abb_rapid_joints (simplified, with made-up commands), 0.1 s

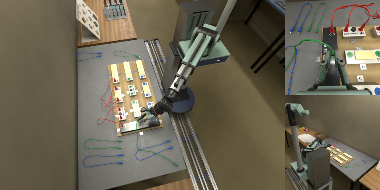R joints 45 81 78 77 -40 -53 62, 481 -587 85, -1 -71 -70, -100 1 0, 12. Torso joints 705. Base. Camera 881 -663 1096, -50 12 -86, 22 98 0
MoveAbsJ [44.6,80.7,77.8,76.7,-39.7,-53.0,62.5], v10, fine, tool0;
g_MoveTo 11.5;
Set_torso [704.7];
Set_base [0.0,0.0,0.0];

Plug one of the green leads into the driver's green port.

MoveAbsJ [44.7,80.1,78.4,77.3,-40.0,-52.4,62.9], v30, fine, tool0;
g_MoveTo 0.0;
